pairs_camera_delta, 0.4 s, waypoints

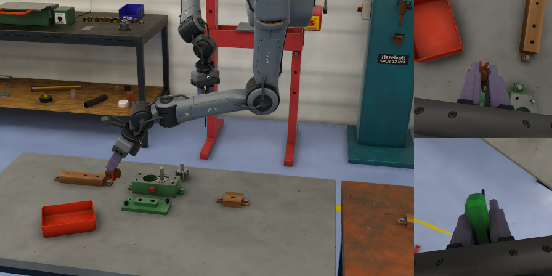R -6 -129 2111, 0 91 41, -87 21 -46, 22. L -300 85 1819, -52 73 44, 20 -40 89, 13. Base. Camera 971, 0 -91 -41

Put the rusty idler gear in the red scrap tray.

R: position x=+0 y=+0 z=+0 grip=-21 | L: position x=-97 y=+58 z=-76 rotation rx=+0.0 ry=-0.1 rz=+0.1 grip=-13 | base forward=+0 left=+0 turn_left=+0.0
